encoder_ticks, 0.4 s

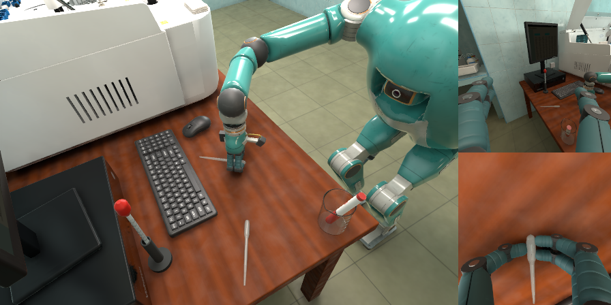R joints 103 49 -58 83 77 -95 6, 602 -127 -1, 0 0 -100, 67 75 0, 9, tips 0 -18 129, 12 8 130, -12 7 130. L joints 34 67 73 138 -88 75 -80, 418 342 404, 91 -41 -7, -42 -89 -16, 126, tips 0 75 145, 12 -74 147, -12 -74 147. Torso joints 257. Camera 811 350 611, -25 -64 -73, -88 46 -10
3218,2600,1388,2987,2926,962,2117,9,0,-18,129,12,8,130,-12,7,130,2434,2813,2878,3621,1045,2898,1139,126,0,75,145,12,-74,147,-12,-74,147,257

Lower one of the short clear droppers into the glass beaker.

3240,2597,1398,2994,2939,936,2135,0,0,-13,128,12,4,129,-12,4,129,2434,2813,2879,3621,1045,2899,1139,126,0,75,145,12,-74,147,-12,-74,147,257
